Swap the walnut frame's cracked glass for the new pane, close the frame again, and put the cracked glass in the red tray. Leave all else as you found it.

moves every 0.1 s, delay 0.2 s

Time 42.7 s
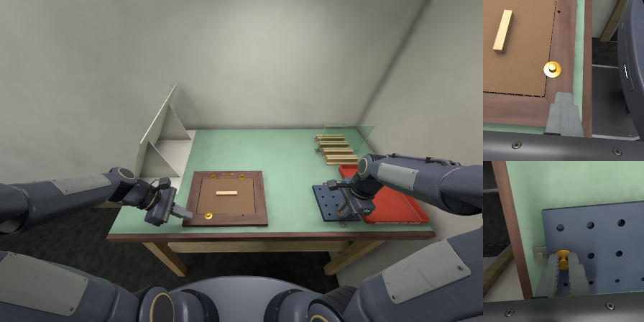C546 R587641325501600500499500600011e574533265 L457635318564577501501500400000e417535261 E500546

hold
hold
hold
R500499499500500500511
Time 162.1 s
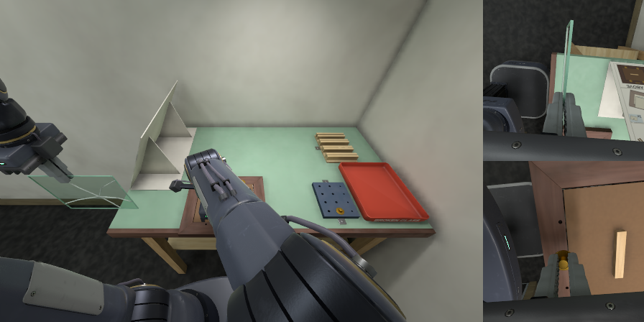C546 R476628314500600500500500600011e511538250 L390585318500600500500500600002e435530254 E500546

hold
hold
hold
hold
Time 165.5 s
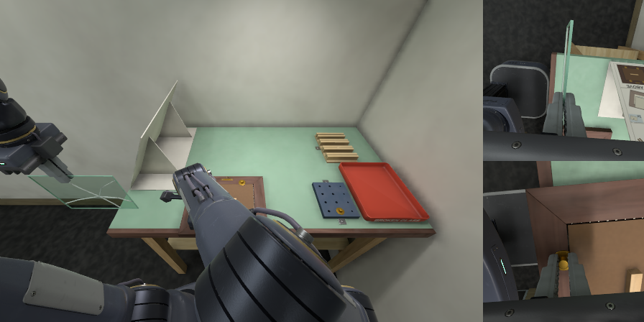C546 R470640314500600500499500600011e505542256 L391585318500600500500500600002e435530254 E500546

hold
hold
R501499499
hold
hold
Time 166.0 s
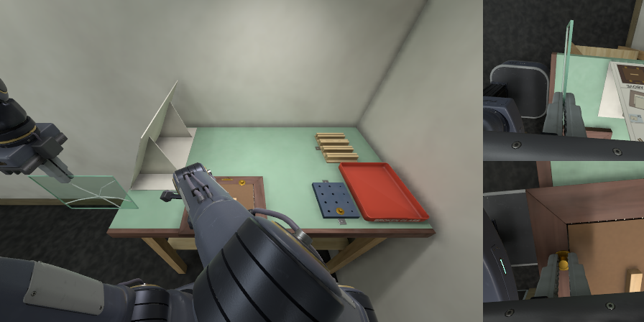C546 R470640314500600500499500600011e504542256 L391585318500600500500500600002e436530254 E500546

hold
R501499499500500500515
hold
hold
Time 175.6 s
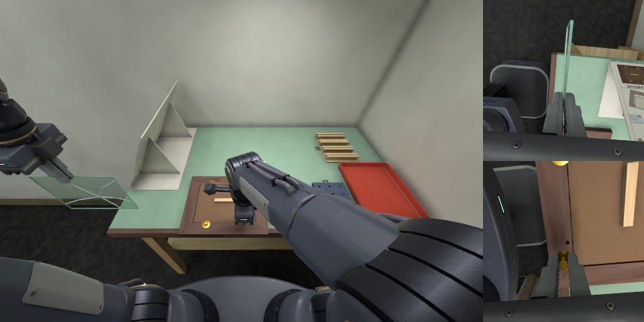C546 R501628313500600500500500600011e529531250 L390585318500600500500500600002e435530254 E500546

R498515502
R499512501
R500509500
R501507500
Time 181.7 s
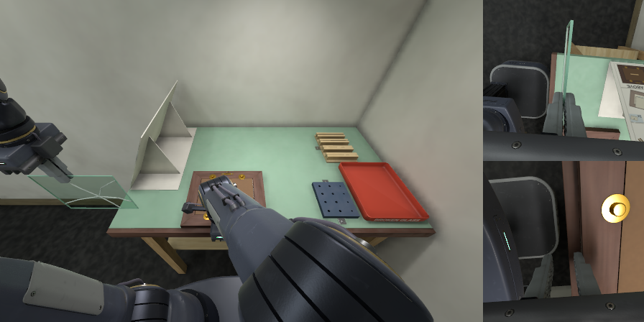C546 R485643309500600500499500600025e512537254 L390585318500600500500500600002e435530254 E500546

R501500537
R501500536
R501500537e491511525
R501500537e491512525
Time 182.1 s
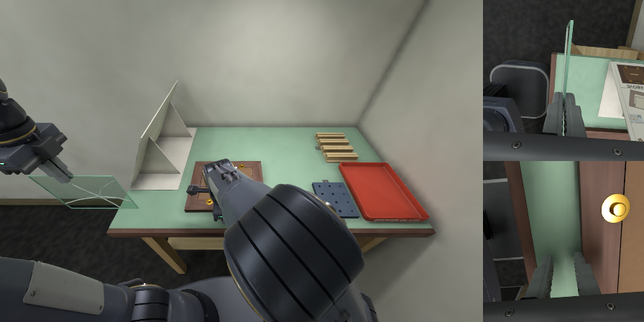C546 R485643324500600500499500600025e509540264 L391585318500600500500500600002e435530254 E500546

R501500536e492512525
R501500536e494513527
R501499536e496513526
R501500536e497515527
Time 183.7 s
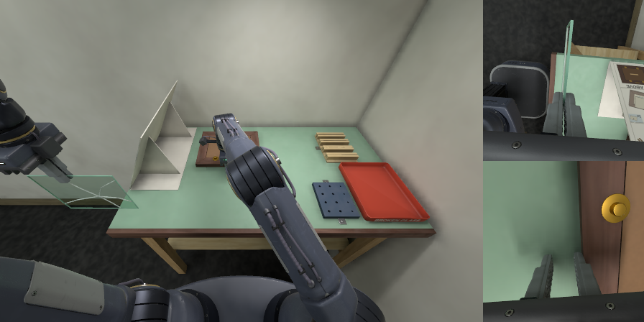C546 R485643378500600500499500600025e506565305 L391585318500600500500500600002e436530254 E500546

R500499516
R501499515
R501499510
hold
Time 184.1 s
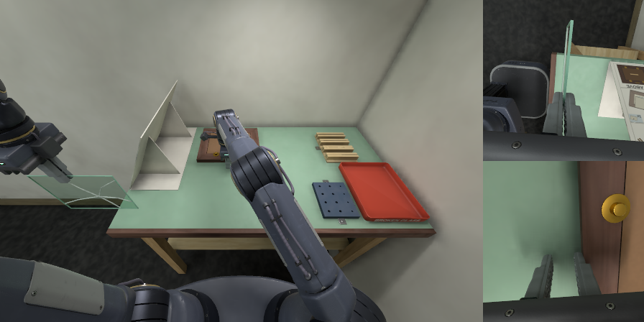C546 R485643385500600500499500600025e507571311 L391585318500600500500500600002e436530254 E500546

hold
hold
R503493494
R505485489
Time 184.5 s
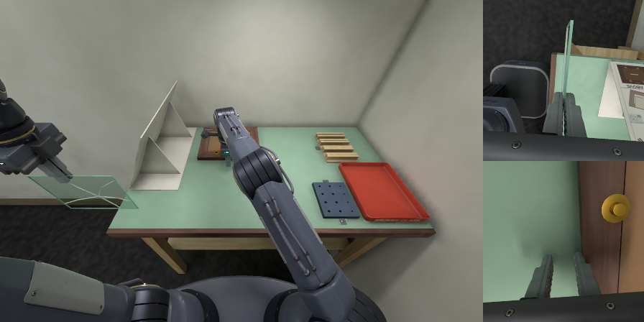C546 R485643387500600500499500600025e508574313 L390585318500600500500500600002e436530254 E500546

R508472487e500479484
R511462488502501500500
R517457489504501500500
R525455488505500500500
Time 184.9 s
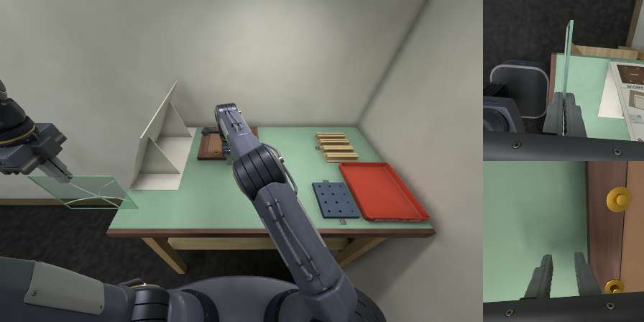C546 R487636384500600501499499600026e508568309 L390585318500600500500500600002e436530254 E500546

R531455487507500500500
R534456486508500500500
R536456486508500499500
R537455486508500499500e519471467
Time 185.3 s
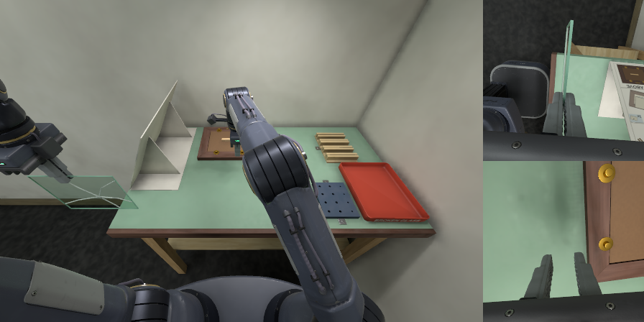C546 R497618379499600510500490600026e513554299 L391585318500600500500500600002e436530254 E500546

R536456486509500500500e520475468
R536456485509500500500e523477468
R536455486508500500500e526479470
R536455486508500500500e526481471
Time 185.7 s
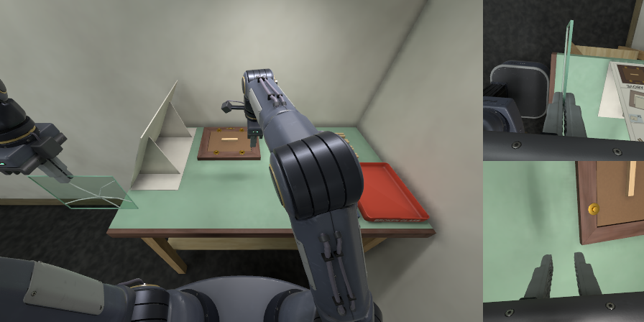C546 R511600374499598522500478598026e522541285 L390585318500600500500500600002e435530254 E500546

R536455486508500500500
R536457486508500499500
R536456486509500499500
R535457486509500500500
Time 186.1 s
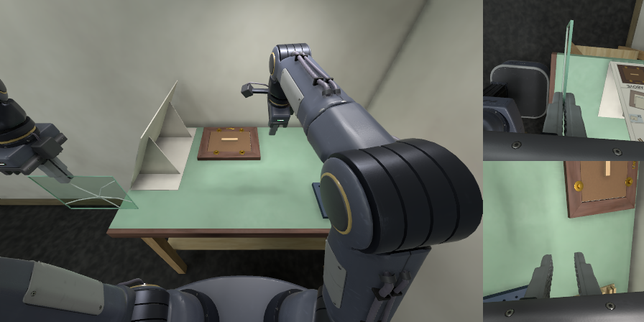C546 R526582369499594533500467594026e533533273 L390585318500600500500500600002e435530254 E500546

R536455485508501500500
R537455485508501500500e527497479
R535456486508500500500
R535455486509500500500
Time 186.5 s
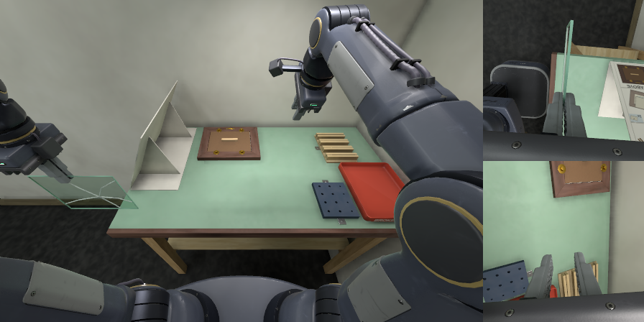C546 R540564363500590544500456590026e546529262 L390585318500600500500500600002e435530254 E500546

R536455486509500500500
R533459487508500500500
R522474491
R509490496
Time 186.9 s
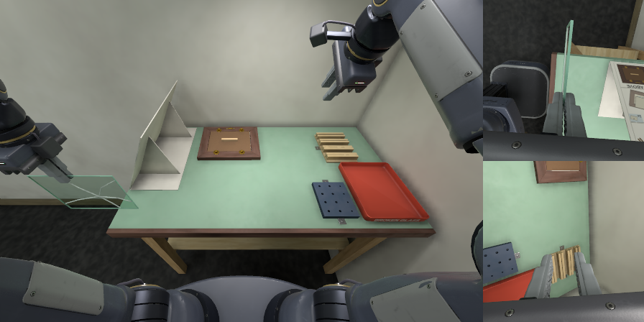C546 R554546358499583555500445583026e558529255 L390585318500600500500500600002e435530254 E500546

R501499499
R499499499
B500499500
R500499498501500500500 B502493500
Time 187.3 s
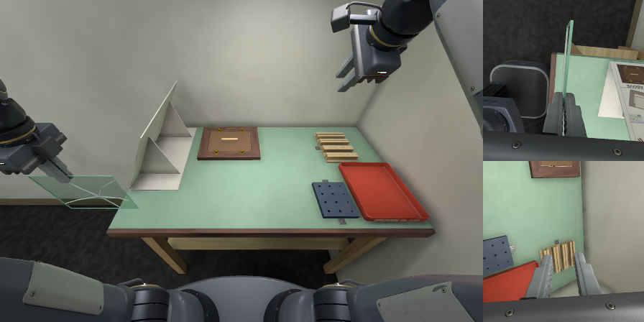C546 R558541357499582557500443582026e562530254 L390585318500600500500500600002e435530254 E500546

B506480500
B510465500
B514453501
B516445501
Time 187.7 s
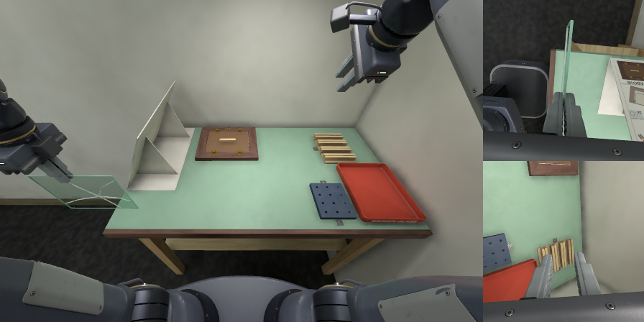C546 R558541356500582558500442582026e562530253 L391585319501600500500500600002e435530254 E500546

B517441501
B517442500
B516446501
B514453501
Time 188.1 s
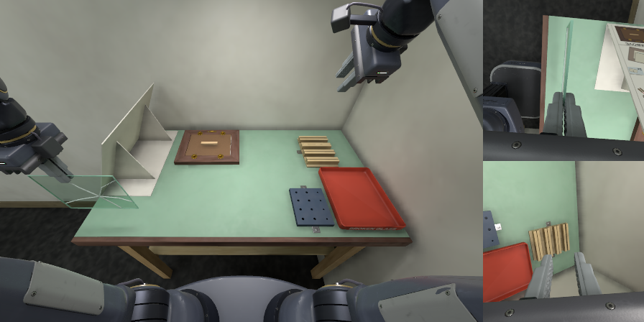C546 R558541356499582558500442582026e559530253 L390585318500600500500500600002e432530253 E500546

B510465500
B506479500
hold
hold
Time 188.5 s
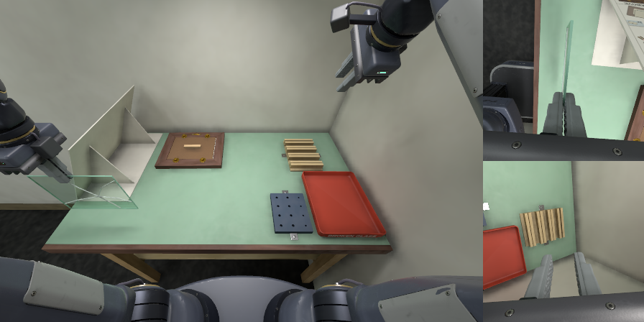C546 R558541356499582557500443582026e560530253 L390585318500600500500500600002e433530253 E500546

hold
hold
hold
hold
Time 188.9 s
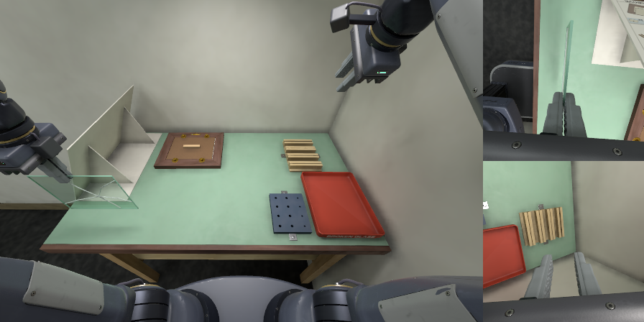C546 R558541356500582558500442582026e563530254 L390585318500600500500500600002e435530254 E500546

hold
L523500502502507498500
L546501506503513497500e529496495
L559500509504517497500e532497491
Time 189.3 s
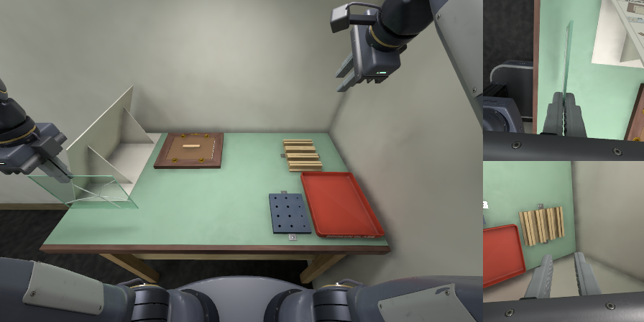C546 R558541356500582558500442582026e562530254 L391585318501600500501500600002e435530254 E500546

L558501508504517496500e524499489
L557502508504517496500e519500488
L558502507503517496500e514500488
L558501507503517496500e509500489
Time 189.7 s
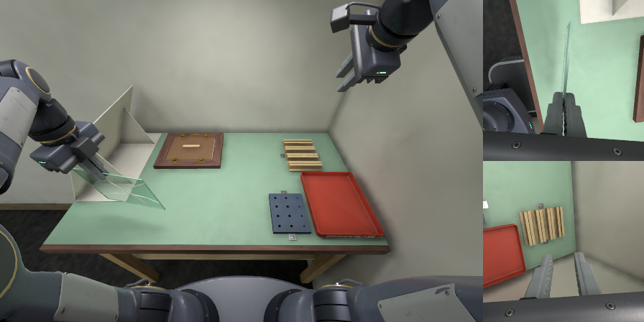C546 R558541356499582557500443582026e562530254 L413586322506600505524494597002e446529251 E500546

L557501508504517496500e506500490
L556501508504517495500e502501492
L557501508504517495500e500501495
L556501507504517496500e498500498
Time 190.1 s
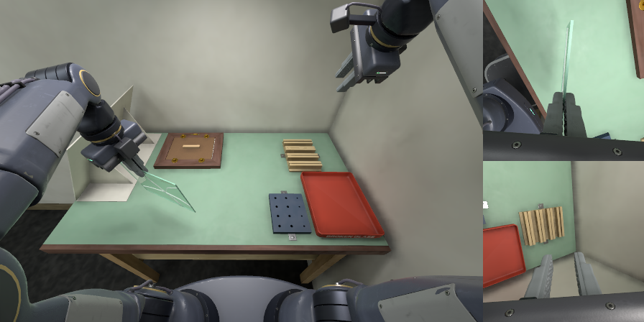C546 R558541356500582558500442582026e562530254 L437587326512599508546488588002e451529247 E500546

L558501508504517496500
L557501508504517496500
L556501507504517495500
L557501507504517495500
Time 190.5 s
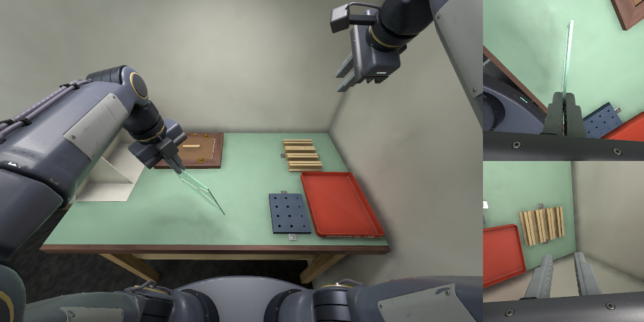C546 R558541356499582558500442582026e562530254 L460589329520598509565481574002e451529246 E500546

L557501508504517496500
L556501508504517496500
L557501508504517496500e524503515
L557501508504517495500e526504515
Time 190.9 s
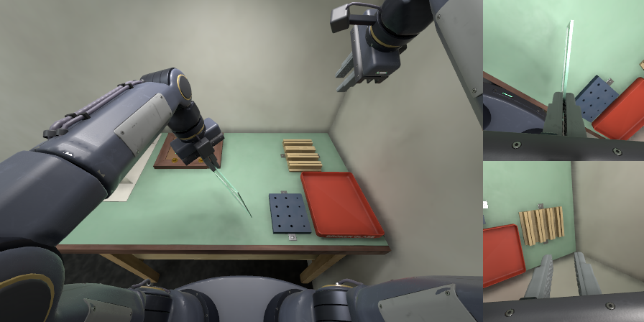C546 R558541356500582558500442582026e562530254 L484590333527596508579474555002e455529250 E500546

L556501508504517495500e526506516
L556501507504517495500e525507517
L555501507504517496500e526508518
L556500507505517496500e526509519
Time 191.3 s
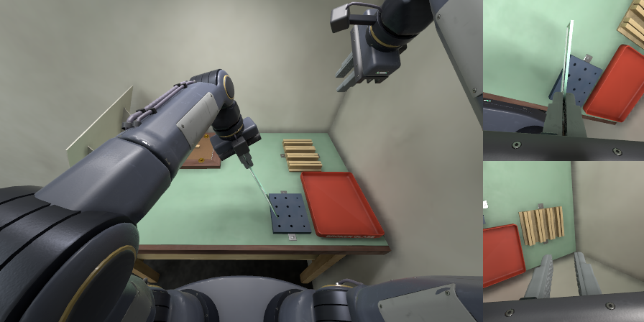C546 R558541356499582558500442582026e562530254 L507591336534594505588466533002e465531256 E500546

L555501507504516495500e526511520
L554503506504514493500
L555506506503512491500
L554511504503508488500
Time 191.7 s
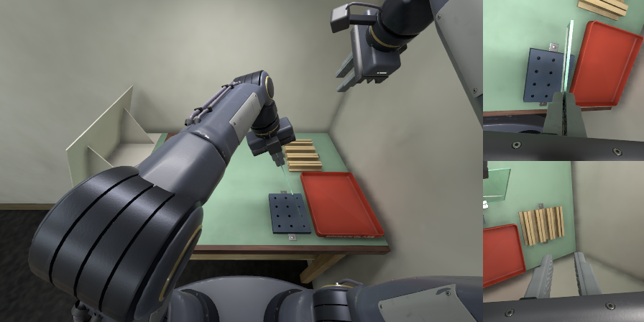C546 R558541356499582558500442582026e562530253 L530592339540592501591460510002e476535264 E500546

L553516502502504485500
L552518500501501482500e513509511
L552520499500500481500e514511512
L550520500500500483500
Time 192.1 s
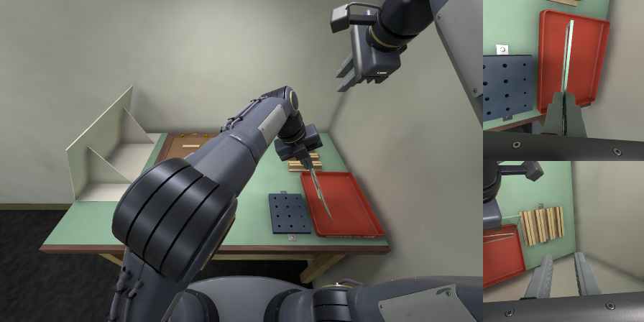C546 R558541356499582558500442582026e562530253 L553598340555583499583445499002e483539271 E500546

L546518500500500486500
L541515500500500490500
L534512500500499494500
L521506500
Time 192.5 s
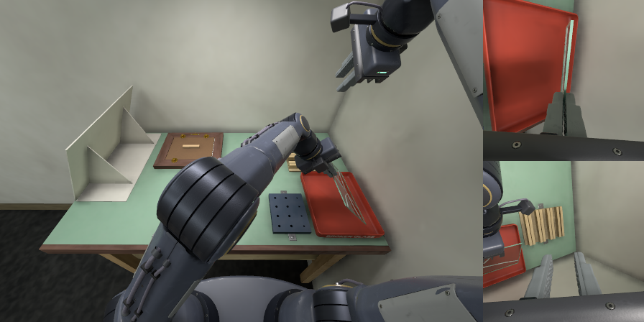C546 R558541356499582558500442582026e562530253 L573606339571570499570428499002e490544276 E500546

hold
L499498500
L498498500500500499500
hold
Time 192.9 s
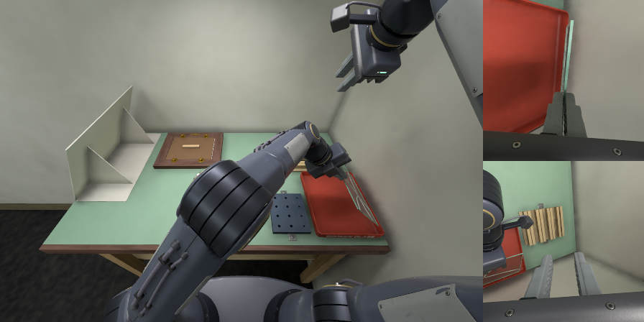C546 R558541356499582558500442582026e561530253 L581609339574568499568426499002e494548278 E500546

L499499500500500499500
L501505501
L503511502500500498500
L504515502e507507505
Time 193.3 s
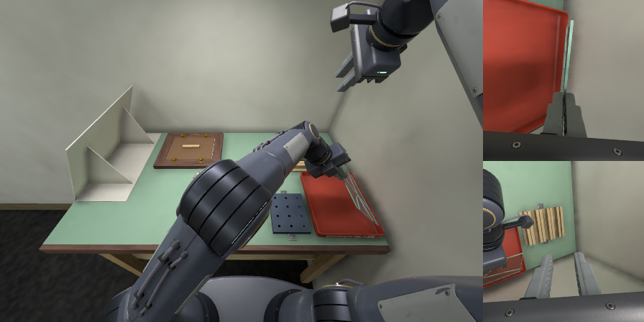C546 R558541356499582558500442582026e562530253 L581609340574567499567426499002e494548278 E500546

L502514502
L501513499
L500511499
L500510499
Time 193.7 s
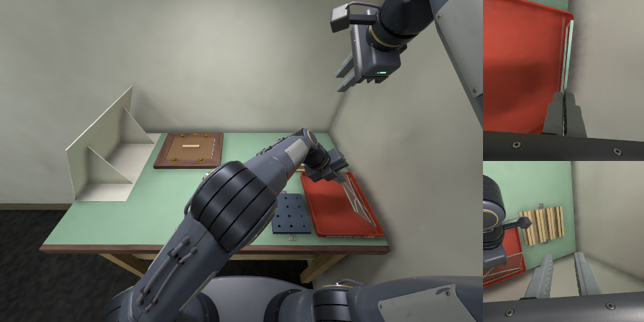C546 R558541356499582558500442582026e562530253 L583616341575566499566425499002e496550280 E500546

L499507499
L499503499
L499500499
hold
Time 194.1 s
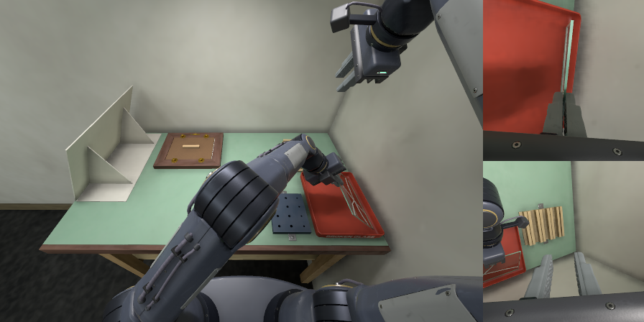C546 R558541356499582558500442582026e562530253 L583620341575566499566425499002e497551282 E500546

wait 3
L498499499
L497499500
hold
hold
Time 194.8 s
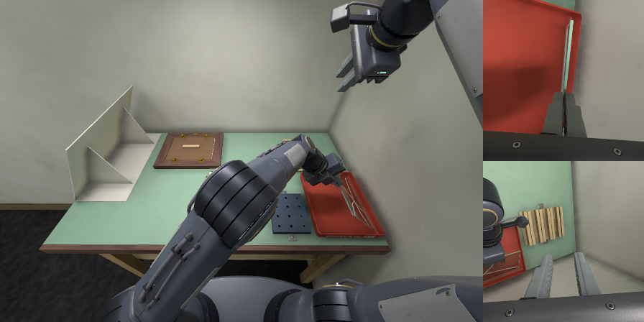C546 R558541356499582558500442582026e562530253 L583620341575566499566425500002e497551282 E500546

L499498499
hold
L499499499500500500520
hold
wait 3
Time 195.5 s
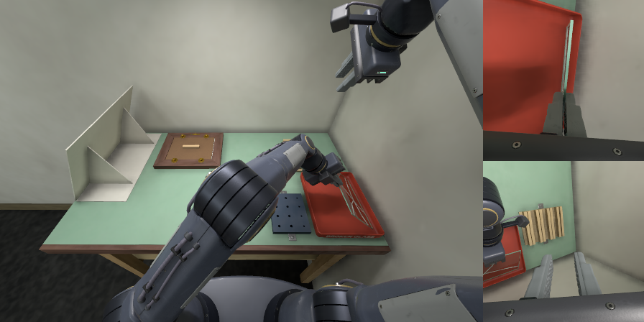C546 R558541356499582558500442582026e562530253 L582620341575566499566425500002e497551282 E500546

hold
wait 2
L496505498501500500500
L493512498
L490518498
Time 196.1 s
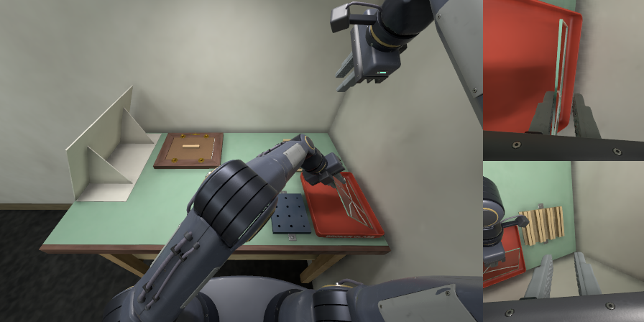C546 R558541356499582558500442582026e562530253 L582620341575566499566425500022e497551282 E500546

L488521498
L488522499
L489522499500500501500
L491520499e503505505
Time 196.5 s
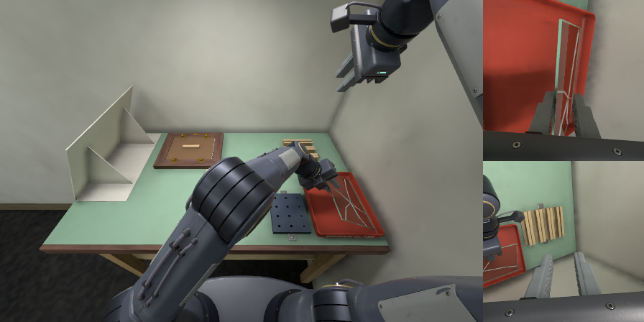C546 R558541356499582558500442582026e562530253 L579627341575566499566425499022e496551284 E500546

L494517499e503505505
L495514499e502505506
L496512499e501504506
L497508499e501503503
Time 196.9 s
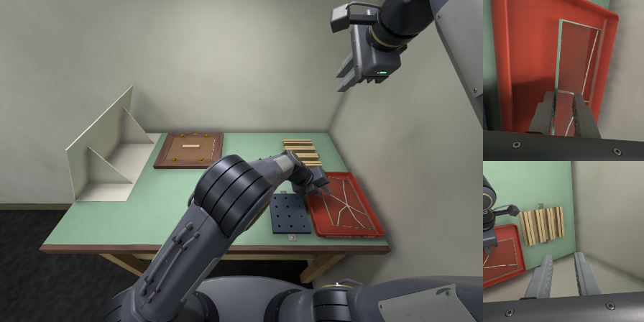C546 R558541356499582558500442582026e562530253 L576636341574567499567426499022e496553286 E500546

hold
L499499499
hold
hold
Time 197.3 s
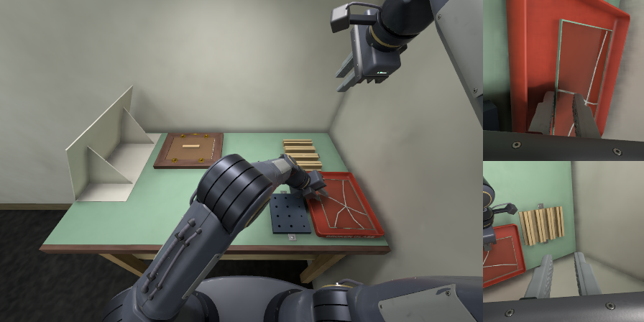C546 R558541356499582558500442582026e562530253 L575640341574567499567426499022e496554288 E500546

hold
L497497499
L494495499
L492494499
L491493500
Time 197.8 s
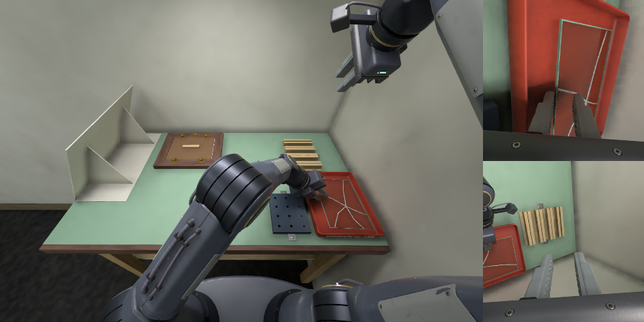C546 R558541356499582558500442582026e562530253 L574639341574567499567426499022e496554288 E500546

L490490500
L487486499
L484480498
L481473499
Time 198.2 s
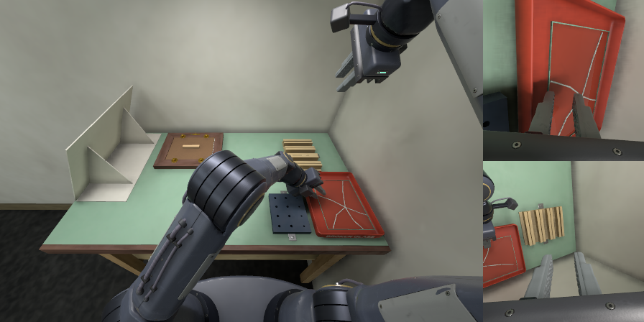C546 R558541356499582558500442582026e562530253 L571636341574567500567426499022e493552287 E500546

L478467500e483483488
L475462499e481482486
L473457499e478482484
L472454499e475483484
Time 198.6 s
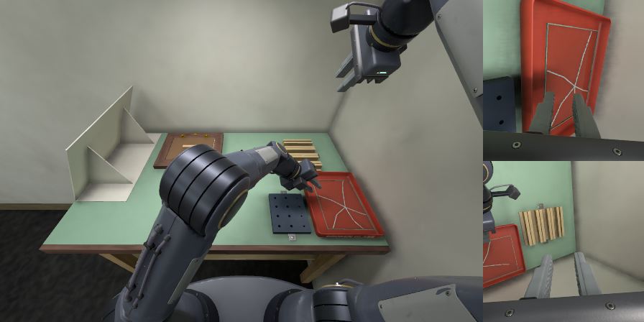C546 R558541356499582557500443582026e562530253 L563625341574567500567426499022e487546283 E500546

L472452500e475484484
L473454500e476486486
L482470499e485491491
L492488499
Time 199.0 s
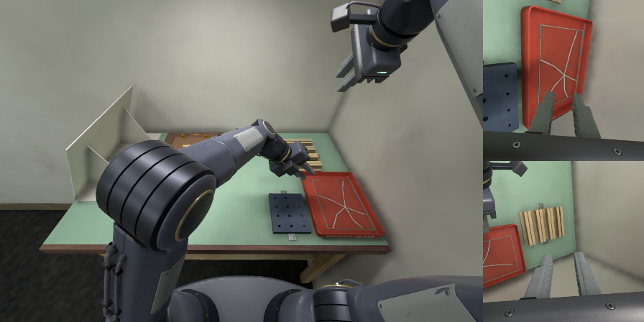C546 R558541356499582557500443582026e562530253 L552606341574567500567426499022e477538277 E500546

hold
hold
hold
hold
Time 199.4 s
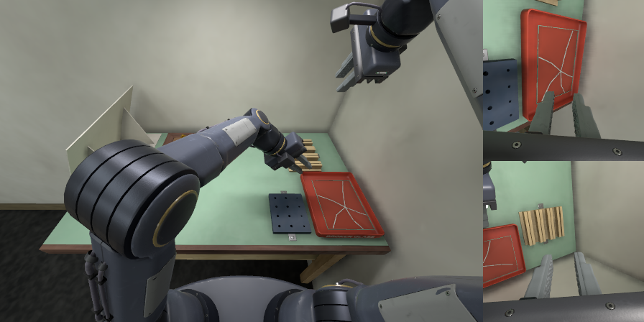C546 R558541356499582558500442582026e562530253 L549601341574567499567426499022e473536274 E500546

R499497499 L499498499
R499492499e499493500 L499492499e500494500
R499485499e500485500 L499485499e500486500
R499478498e500479500 L500478498e500479500
R499473498e497478502 L500473498e500478500
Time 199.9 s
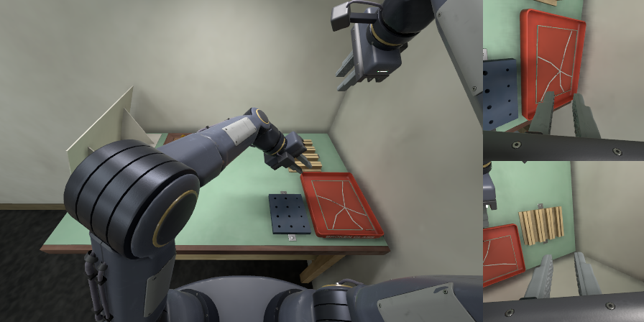C546 R558541356499582558500442582026e561531254 L549601341574567499567426499022e473537274 E500546

R499473499e496477502 L499472499e499478500
R499475499e497478502 L499475499e500478500
R499477499e499478501 L499477499e500478501
R499478498e500478500 L500478499e501479501
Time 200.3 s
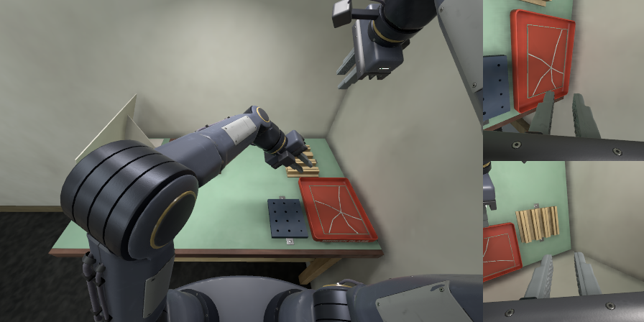C546 R558540356499582558500442582026e561531254 L549599341574567499567426499022e473537274 E500546

R499477498e500478500 L499477499e500478501
R499477499e500478500 L499478499e500479501
R499478499e501478500 L499478499e500478501
R499479499e500479500 L499479499e501479501
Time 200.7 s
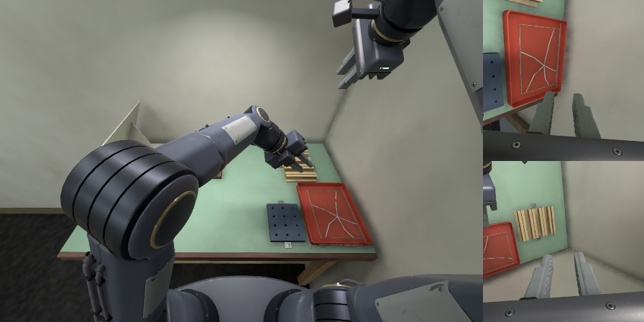C546 R558539356499582557500443582026e560531254 L549599341574567499567426499022e473537274 E500546

R499480498e501479499 L499480499e501479501
R499485498e504480497 L499485499e502481502
Re504488498
R499498499
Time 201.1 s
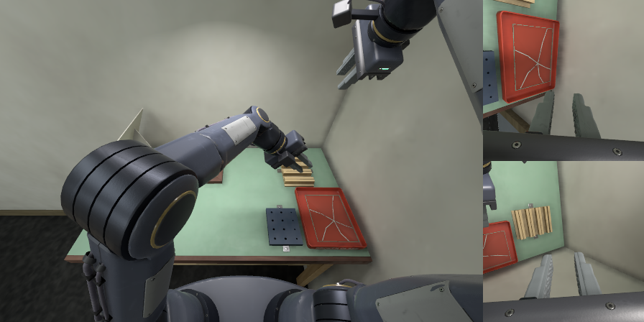C546 R558540356499582558500442582026e561531254 L549600341574567499567426499022e473537274 E500546

L499500499
hold
hold
R484508503498506505534 L477500491500500504500
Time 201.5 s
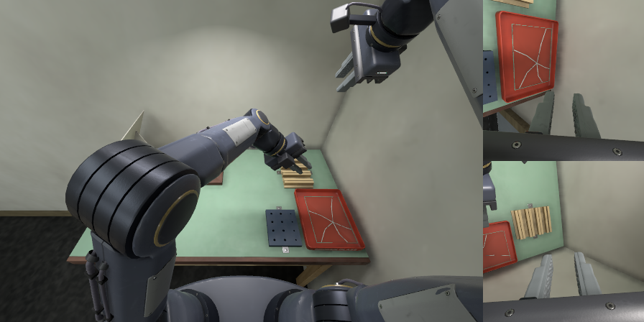C546 R558541356499582557500443582026e562530253 L549601341574567499567426499022e473536274 E500546

R468517507496511511500 L454501483500500509500
R457522509495514514500 L441500479500500511500e471486475
R458521509496514514500 L441501478500500512500e472489475
R461522509496514514500 L443502479500500512500e471491476
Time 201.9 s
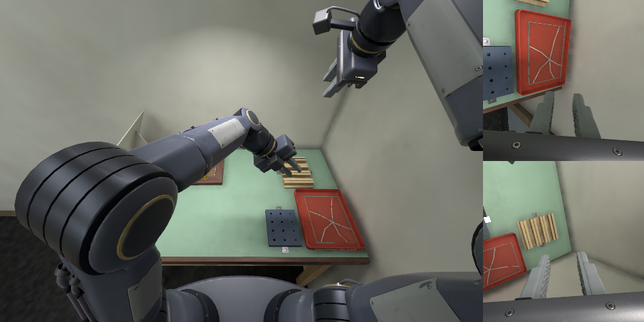C546 R549546359497584554514446583040e557529255 L537602337569573500573431499022e468534271 E500546

R461522509496514514500 L442502479500500512500e467493476
R460521509495514514500 L441501479500500512500e465495477
R459521510495514514500 L441501478500500513500
R461521510496514514500 L442501479500500513500
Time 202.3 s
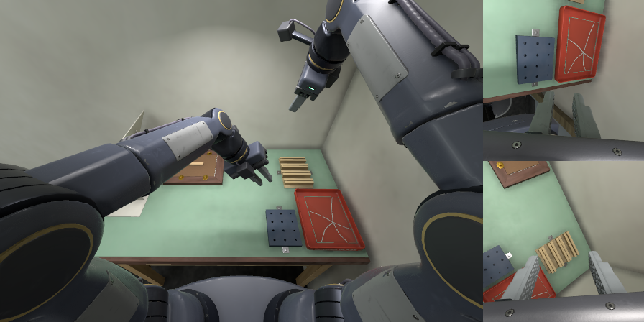C546 R533555363491586550541457581060e547529259 L514602329556583500583444499022e456530261 E500546

R462521509496514514500 L442501479500500513500
R461521509496514514500 L442501478499501513500
R461521510496514513500e475506511 L443501478499501512500
R461521510496514513500e474507511 L443501479499500512500
